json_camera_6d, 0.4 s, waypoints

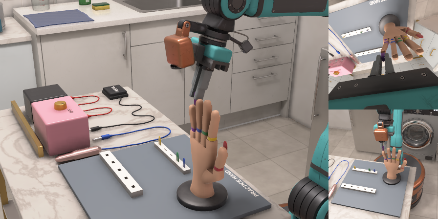R 76 -37 1109, -26 93 26, 45 35 -82, 10. Camera 674, -1 -92 -40
{"arm": {"position": [0.076, -0.037, 1.109], "rotation": [0.853, 0.098, 0.513, 0.452, 0.354, -0.819], "gripper": 0.010}}

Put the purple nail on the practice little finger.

{"arm": {"position": [0.073, -0.022, 1.113], "rotation": [0.852, 0.099, 0.514, 0.453, 0.354, -0.819], "gripper": 0.000}}
